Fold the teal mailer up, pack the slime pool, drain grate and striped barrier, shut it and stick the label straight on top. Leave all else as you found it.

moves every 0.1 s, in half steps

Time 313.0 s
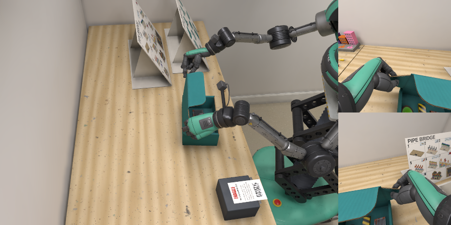C546 R522705501468576444413500550000t513540623i518551626m506544571r490540563l479539557e631695555 L522707434470576557589500546000t513461624i518449626m507456571r490460563l479460557e630715401

R523500479486534509500t505513496m500500497l500500498e521530487 L521500519514466509500t505487496m500500497r500500497l500500498
R521500475486534511500t507513496m500500497r500500497l500500498e515524483 L521500523514466511500i498516493m500500497r500500497l500500498
R517500471485534513500e509516482 L519502527514466511500t507489497i495516493m500500497r500500497l501499498e540522548
R515502471488532512500t509510497m500500497r500501497l500501498e505516474 L517502529514468511500t509490497m500500497r500500497l501499498e535518537
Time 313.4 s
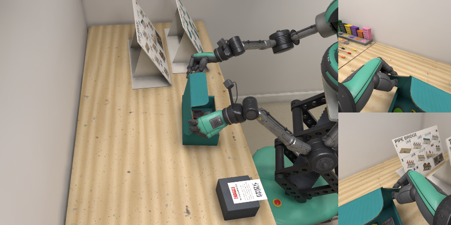C546 R526706499449568448429500570000t510542623i516553626m506545567r490540560l479540554e635700553 L525707435451568554575500567000t510458623i518448626m507455566r490460560l479460555e638720409

R509498474492520508500 L511502526508480508500t511490497i501516494m500500497l500499498e521510521
R505500480t507508497m500500497r500501498l500501498
Lm500500498r500499498l500500498
hold
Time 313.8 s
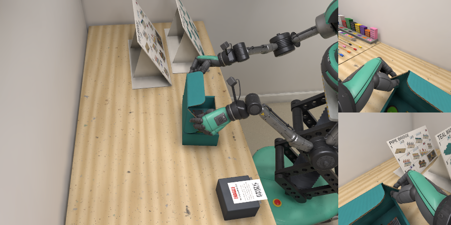C546 R527706497442565451436500577000t515542623i516555626m506545563r490541557l478541552e635702551 L526706438444565551568501573000t515461624i517449626m507455563r491460558l479459553e641722412

Rr500501499l500501499
Lt506486495r499498499l500499499
hold
Rt503507497i503484494r499501499 Lt504488496i502513496
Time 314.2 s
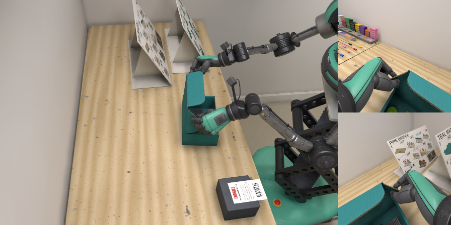C546 R527706497442565451436500577000t515542623i516555626m506545563r490542557l478542551e635702551 L526706438444565551568501573000t515461624i517449625m507455563r490458556l478458551e641722412

R505498486498500502500t501503499i501493498r500501500 L506502510502500500500t502495498i501505498r500501500e504500498
R511498480496500504500t499500500i500501500r500499500 L511502514504498502500t500501500i500499500l500501500e510502492
R515500477496500504500t500499500 L515502519504498504500t500502500e514502491
R513500474496502504500t500498500i500500499r500499500 L513502521504498504500t500503500i500501500e512502492
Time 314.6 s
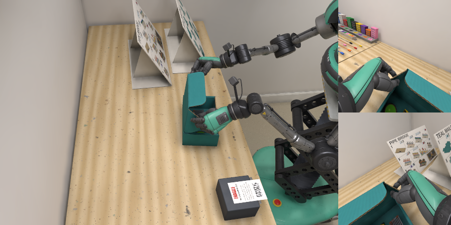C546 R529706494440563451437500577000t515542623i515560627m506545563r490541556l478542551e636703550 L528707439442563551567501575000t515462624i516444627m507455563r490459556l478459551e643722411

R511500474496502504500t500497500i500499499 L511500522506498504500t500503500i500501500e510502500
R509500474496502504500t500495500i500500498m500500501r500500501l500500501 L511502524t500505500i500501499m500500501r500500501l501500501e510504508
R507500472498502504500t500489501i500502497m500500502r500500504l501498503 L509502526504498504500t500509500i500495498m500500502r500500504l500500503e510502508
R507500472496502504500t500483501i501505496m500499509r500499503l500499502 L507502528504498504500t500514500i500489496m500501507r500501503l500501503e506500502
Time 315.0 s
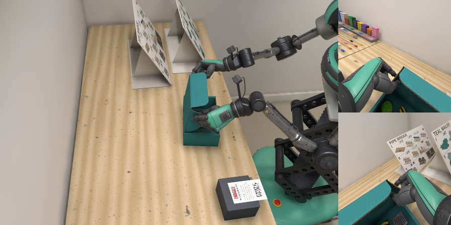C546 R530706491437560451439500579007t515535623i514570627m506545563r490541558l478541552e637705548 L530706443439560552565501576006t515467624i515437628m507455564r490459558l478459552e645722411

R505500472496502504500t500480501i501509496m500499508r500499506l501498505 L507502526504498504500t500517500i500480495m500501505r500501506l501502506e502500496
R503502474496502504500t500485500i502508497m500498509 L505502524504498504500t500516500i501481494m500503505l501501504e500500494
R501504482t500492500i502505498m500499509r500500504l500500502 L501500516t500509500i502487496m500500506l501500504e500500496
R498504490500500502500i501501500m500501508l500500502 L500500508502500500500t499503500i501493498m499500506r500500502l500500502
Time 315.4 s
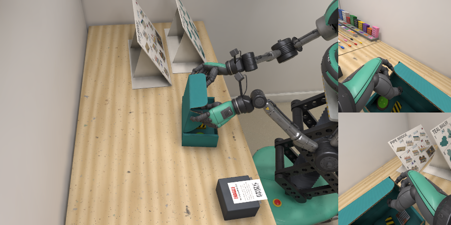C546 R532705486434557451440501580031t515516624i515583623m506542573r490540564l479539557e637706545 L531706447436557552563501577035t515485624i515413621m507458570r490460563l479461558e646722410

Rm499502508r500500502 Lt500499500i501502502m499498505r500500502l500500502
Ri500497501m499503506 Lt500499500i500508504m499499504
Ri500495501l500500502 Li499510504r500499501
Ri500494501m500502502 Li499512502m500500502
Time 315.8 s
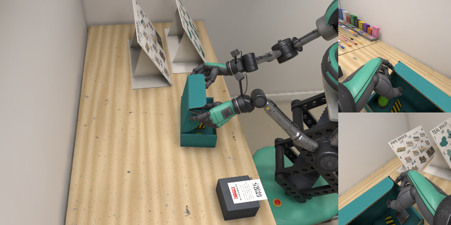C546 R532705486434557451441500580034t515515624i515584624m506544579r490540565l479539559e637706545 L532706447436557552563500578036t515485624i515413625m506456576r490460565l478461560e646722410

Ri500493501 L498504504i500513501r500500501
Ri500492501m500502501 Li501513501m501500499
Ri500491501m500501501 Li501513500
Ri500490501 Li501512500m500500498
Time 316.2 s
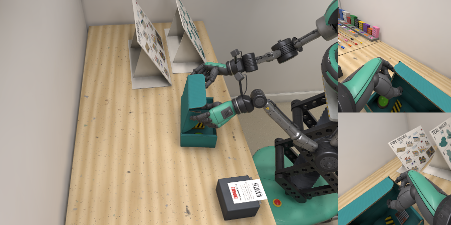C546 R532705486433556451441500581034t515515624i515583625m506545578r490540566l478539560e637706545 L531706447436557552563500578032t515485624i514419626m506456576r490460566l479461560e646722411

Ri501489500m500501500 Li501511499
Ri501489500
R498506496i501489499m500500499 Li502510499
Li502509499
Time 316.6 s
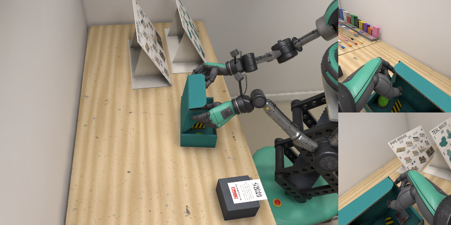C546 R531705487433557451441500581032t515515624i515579626m506545578r490540566l478539560e637706545 L531706447436557552563500578031t515485624i514422626m506456574r490460566l479461560e646722411

Ri500491499m500499498
hold
Rm500499498
Li502507499
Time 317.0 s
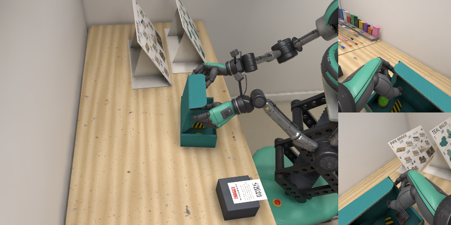C546 R531705487433556451441500581031t515515624i515578625m506544576r490540566l478539560e638706545 L531707447436557552563500578030t515485624i515423626m506456574r490460566l479461560e646722411

R502502498500496498500m500499499 L500498502
R513492523506488490500 L511488474494510494500
R526478551513480482500 L524474445487522485500i501505499
R528466561519472483500 L526462437481530485500i500502499
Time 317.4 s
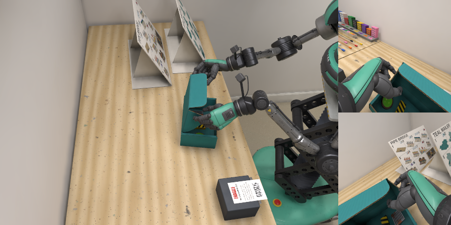C546 R534703491440562449435500576028t515516624i515573625m506543575r490540566l478539560e638705550 L534705442443562553568500573028t515485624i516428625m506456574r490460566l479461560e645721405

R520462551520468489500i500499500e499468570 L518460451480532491500i499497500
R505468530520468497500i500504500e494466554 L503466472480532497500i499494501
R491474514520468501500i500506500 L490474490478532503500i499494501
R484480501522468503500 L484478499478532505500
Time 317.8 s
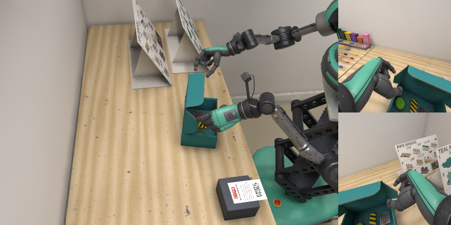C546 R537697498454572447420493559029t515516624i515575625m506543575r490540566l478539560e638699561 L536698435457572554583508555030t515485624i516423625m506456574r490460566l479461560e641715392

R482480497524468505500i500503500 L482478503478532507500
R482478495522468505500 L482478505480530507500
R482480497522468505500 L484478505480530507500
R482480497522468505500 L484478505478532507500
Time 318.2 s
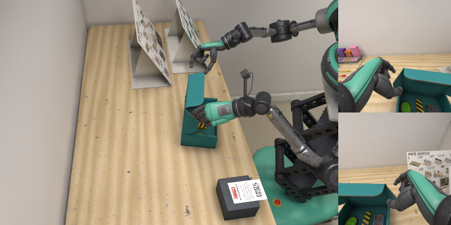C546 R533693498464579450409481537030t515516624i515578625m506543575r490540566l478539560e634692565 L533694436465579551592519533031t515485624i515422625m506456574r490460566l479461560e635709385

R482480495522468505500 L482478505478532507500
R482482495522470505500 L482482505478532505500
R482484495522470505500 L482484505478532505500
R482486495522468507500 L484484505480532507500
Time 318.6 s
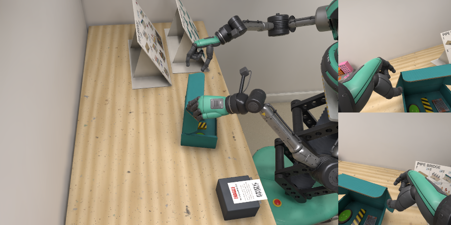C546 R530689497471585456404474513030t515516624i515578625m506543575r490540566l478539560e630685566 L529690437473585545596527507031t515485624i515422625m506456574r490460566l479461560e628702380

R482486495522468507500 L484486507480530507500
R482488495522468505500e480462499 L484490507480530507500
R482490495522468505500 L484490505478532507500
R482492495524468505500 L484492505478532507500
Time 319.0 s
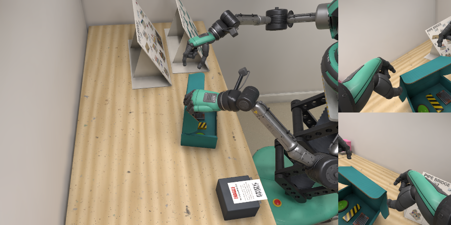C546 R526687496476590464406470486030t515516624i515578625m506543575r490540566l478539560e625678565 L526688438478590537593531481031t515485624i515422625m506456574r490460566l479461560e622695378

R484494495524468505500 L484492505478532507500
R484494493522468505500 L484496507480530505500
R484496495522468505500 L484496507480530505500
R484498495522468505500 L484498507478532507500
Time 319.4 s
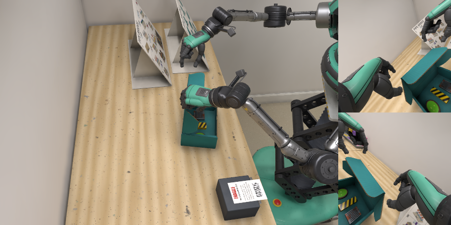C546 R523686495480595474413471460030t515516624i515578625m506543575r490540566l478539560e621672562 L522687439481594527585530456031t515485624i515422625m506456574r490460566l479461560e616690379

R484498495522468507500 L484498505478532507500
R484498493522468507500 L484498505478532507500
R484498495522468505500 L486498507480530507500
R486498495520472505500 L488500508482528505500
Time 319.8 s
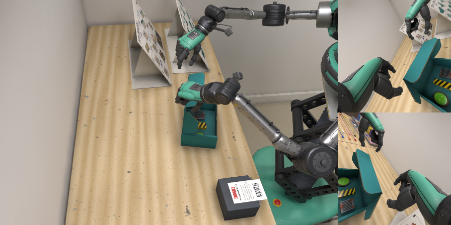C546 R519686494481597485426476437030t515516624i515578625m506543575r490540566l478539560e617667555 L519687440481597516570525433031t515485624i515422625m506456574r490460566l479461560e610686382

R488498496518476505500 L490500506484524505500
R492498498514482505500 L492498504488518504500
R494498498508488502500 L494498502492510502500
R498498500504494500500 L498498502496506502500
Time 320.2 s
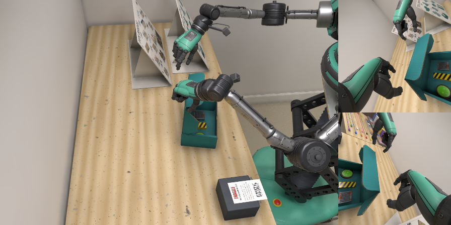C546 R517686493480598492436480426030t515516624i515578625m506543575r490540566l478539560e615664550 L517687441480598509560520423031t515485624i515422625m506456574r490460566l479461560e606684384

R500498500502498500500
L500500500
R500500500
hold
hold
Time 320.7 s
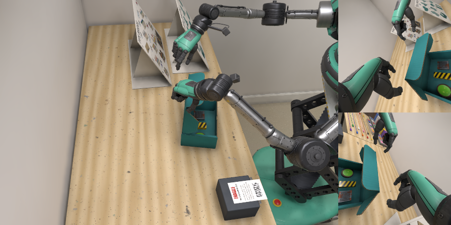C546 R517686493480598493437481425030t515516624i515578625m506543575r490540566l478539560e615663550 L517687441479597509559520422031t515485624i515422625m506456574r490460566l479461560e606684384

R510500496500506500500 L498500502498506500500
R520500491500512500500 L496500502498514500500
R520500491500512500500 L496498502500514500500
R514500495500508500500 L496498502500510500500
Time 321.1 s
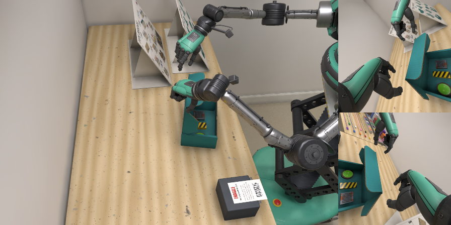C546 R520686492479598494432481429030t515516624i515578625m506543575r490540566l478539560e616665553 L516687441480598510553519418031t515485624i515422625m506456574r490460566l479461560e605683386

hold
R502500498
hold
hold
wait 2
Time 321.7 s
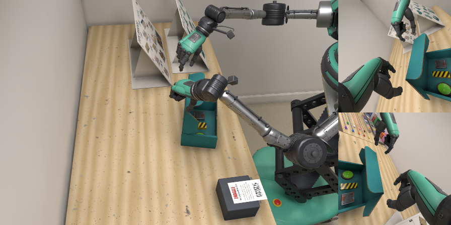C546 R521686492479598494431481430030t515516624i515578625m506543575r490540566l478539560e616665553 L516687441480598510552519417031t515485624i515422625m506456574r490460566l479461560e604683386

hold
R500498500
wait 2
R502498500
hold
R502500502500500502500 L502500500
R514514509498500506500 L512512498504502504500
R526530513496500510500 L522528497508504508500
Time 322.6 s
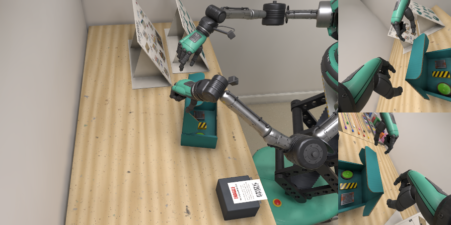C546 R521687492477597494432480430030t515516624i515578625m506543575r490540566l478539560e617667555 L516688441479597511551520416031t515485624i515422625m506456574r490460566l479461560e605683385

R524544509496500508500e525534539 L518538497
R512546502 L510540500
R502546496 L502542502
R500540488500498500500 L500542504500500500500
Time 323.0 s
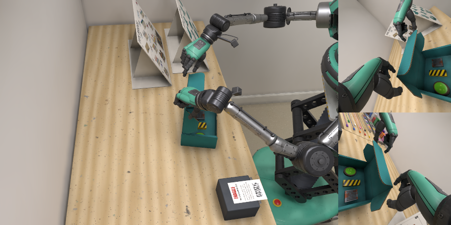C546 R524696493474596492432476430030t515516624i515578625m506543575r490540566l478539560e621673560 L519696441477596514550524416031t515485624i515422625m506456574r490460566l479461560e610688383

R503526478 L504528512
R505512472 L513516521
R507502468 L515506525
R507502468 L513504523
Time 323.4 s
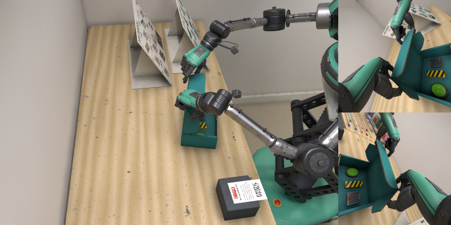C546 R525700488474596492433476430032t514514624i515578625m506543575r490540566l478539560e620674558 L520701445477596514550524416031t514486624i515422625m506456574r490460566l479461560e612690383

R505500468 L511502522
R505502472498500504500t502503500 L511502520502500502500
R521506481493498514500t503504500 L524506511508504510500t502498500
R541514488491494524500t503506500 L540512502515506521500t503497500
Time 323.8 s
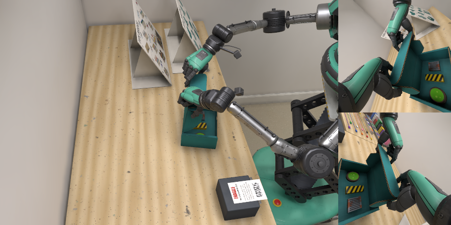C546 R527700483470595491434472430034t513511624i515578625m506543574r490540566l478539560e621676557 L523701448474595516548527416033t513487624i515422625m506456574r490460566l479461560e614692383

R550520494489490528500t504506500 L550518494517508527500
R550526494489488528500t504507500 L550524492517510527500t504496500
R546530496489488528500 L544530492517514525500t504495500
R544534496489486528500t505507500 L542534492517514525500m501501501
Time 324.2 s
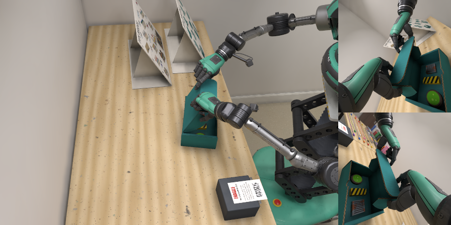C546 R536704482452586482447455428032t513514624i515578625m506543574r490540566l478539560e631686567 L533705447458586529535545418033t514487624i515422625m506456573r490460566l479461560e629698375

R542540496489484528500 L538540491515514525500t504495500
R538542497491484526500 L534542493513516525500t504495500
R530542499493484522500t504506500m501500501 L526542493511516520500t504495500m500501502
R520538499495484520500 L518538495509514518500t503494500
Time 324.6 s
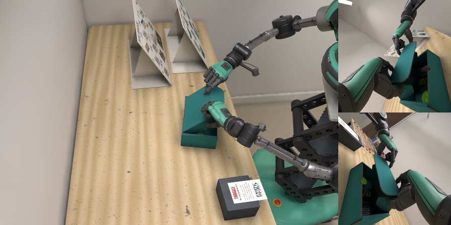C546 R544710481439574471464443426031t516515625i515578625m506544574r490540566l478539560e640692573 L540711446448575542517557420031t516486624i515422625m507457574r490460566l479461560e643705376

R514530499495488514500t502506499 L512530496508510512500
R510518500498494508500 L508520498506508508500t501495500m499500501
R504510500498496504500m500500502 L504508498
R502506500t501504499 Lt500496500
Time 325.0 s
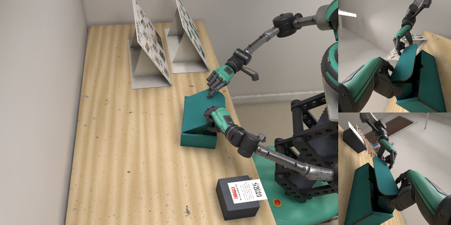C546 R546714481436569466473439426029t517517624i515578625m507544574r490540566l478539560e641690575 L542715446445569547509561421029t517484625i515422625m506457575r490460566l479461560e646709380

Rt500503500 Lt500497500
Rm499500501 L500502502t500497500m500500499
Lt500498500
Rt500503500i500500501
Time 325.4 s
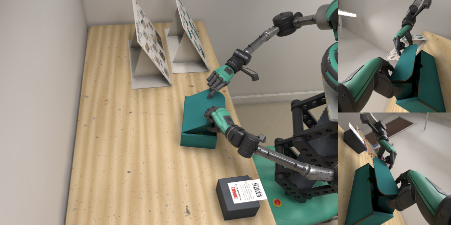C546 R546714481436569466474438426030t516516624i515579625m506544574r490540566l478539560e641690576 L542715446446569547509561421029t516484625i515422625m506457575r490460566l479461560e646709380

R498502500502500498500t499500500i499502501 L500500500498500500500t499500500i500498500
R498500504506504492500t499493500i499509501m500499501 L498498496492498496500t499507500i500492500
R500496506513506486500t499486500i499516500 L498496494484496489500t499514500i500487500
R500494510515508485500t500479499i501517499m500499500 L498494492480494487500t500521499i500484500
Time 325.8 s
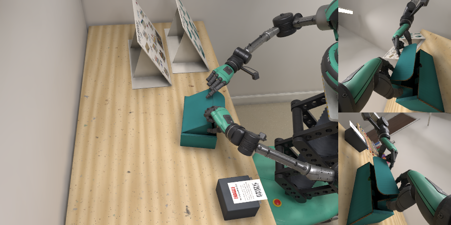C546 R546714482439574471469444424042t515509625i514588626m506543575r490540566l478539560e641691575 L542715445448574543512556418041t515491625i515414626m506457574r490460566l479461560e645706377

R500492510517508483500t501477498i501514499e486488497 L498492490480494487500t501523497i500486500
R500494510517508483500t501485498 L498494492480494487500t500514498i500490499
R500492508517506483500t500497500 L498494494481494485500t500504500i500494499
R500494506515506483500m500500499 L500494496483494485500t500498501
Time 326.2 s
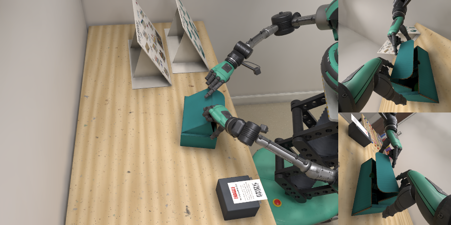C546 R546713484448583483459457420070t516488623i515602625m506543575r490540566l478539560e638688574 L542715443454584529521542412069t515512623i515399625m506457574r490460566l479461560e640699371

R500494504515506483500t499503501 L500494496481494485500
R498492504519506479500 L498492496477494483500
R498490506523508473500 L498490496473492481500m501499500
R498492504517514473500t500501500 L498492496479486479500
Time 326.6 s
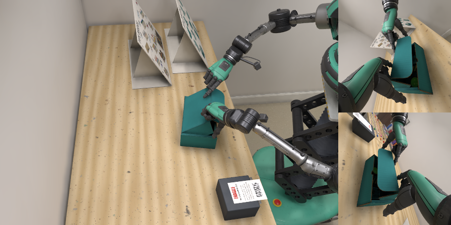C546 R546712485461592496450475417067t515491624i515603625m506543574r490540566l478539560e632683571 L542714442464592513529524407067t515509624i515397625m506457574r490460566l479461560e633693368

R500496502511520478500 L500494498485482481500
R500496500509522480500 L502496502489480482500
R502496498507520480500 L502496504491480482500m499501500
R500496498505520480500i500498501 L500496504493480482500
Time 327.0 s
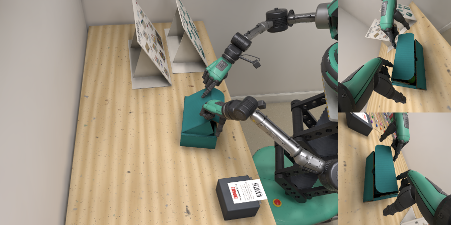C546 R547712486476597506436489424067t515492624i515604624m506543574r490540566l478539560e627680566 L543713441476597500544511411067t515509624i515397624m507456574r490460566l479461560e627690370

R500496498503520480500 L500496502493480482500i500502501
R498496496501520480500i501497501 L500496502493480482500
R498496498501520480500i501497501 L502498504495482482500
R500498498501518482500 L500498504497482480500
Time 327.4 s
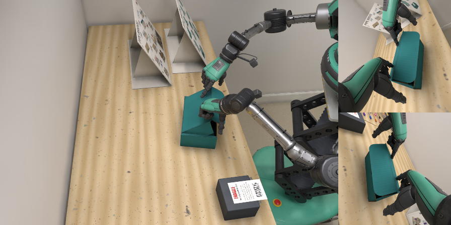C546 R548711485492599509425500434065t515492624i515601625m506543574r490540566l478539560e623678561 L543712442490599493557500418067t515509624i515398625m506457574r490460566l479461560e622690373

R500498498499518482500 L500496502497482480500
R498498500497518482500 L500496502499482480500
R498496500497518482500 L500498502499482482500i501501500
R498498498495516482500i500501500 L498498502501484482500
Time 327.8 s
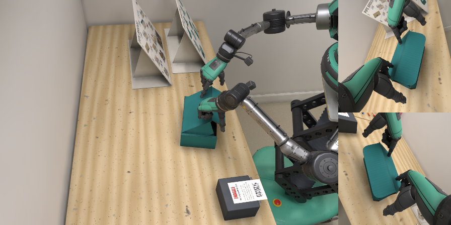C546 R548711485506600507418509444065t515492624i515600625m506543574r490540566l478539560e621676557 L544712442505600492566490426066t515509624i515398625m506457574r490460566l479461560e617690377

R498498498495516482500 L498498502503484482500
R498498500493516484500 L498498502503484482500
R498498498493516484500i500501500 L498498502505484482500
R500500500490518488500 L500500502507482484500
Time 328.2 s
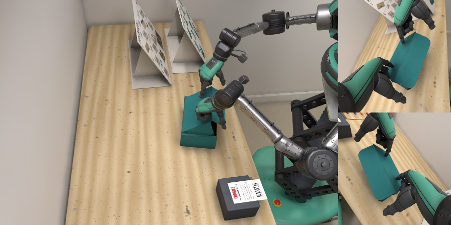C546 R548710484519598500413517453066t515492624i515602625m506543574r490540566l478539560e619676554 L544711443519598495573483434066t515509624i516399625m506457574r490460566l479461560e614690381

R500500498488518490500e502500502 L500502500509482486500
R500502498486518491500 L502502500510482488500i499501500
R500502500486518491500 L502502502510482488500i499503500
R502504500486520493500 L502504502510482490500i499504501
